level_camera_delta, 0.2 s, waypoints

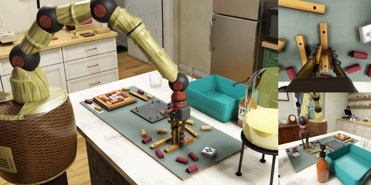R 136 798 1278, 0 100 0, 61 0 -79, 17. Base. Camera 832, -2 40 92, 100 5 0

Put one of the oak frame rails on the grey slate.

R500492500500500500496 B500500500
